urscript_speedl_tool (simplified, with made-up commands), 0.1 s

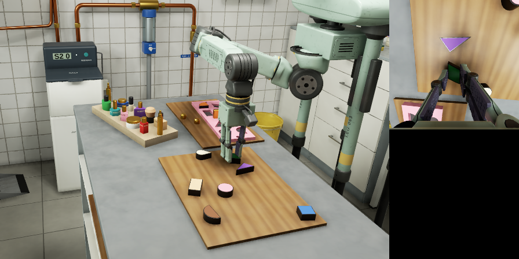R 131 510 986, 0 100 0, -91 0 -42, 25. Base. Camera 545, 2 41 91, 100 -5 0

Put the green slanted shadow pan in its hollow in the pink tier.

speedl(in_tool([-0.005, -0.002, -0.050, 0.00, 0.00, 0.00]), a=5)
rq_move(222)
set_base([0.000, 0.000, 0.00])
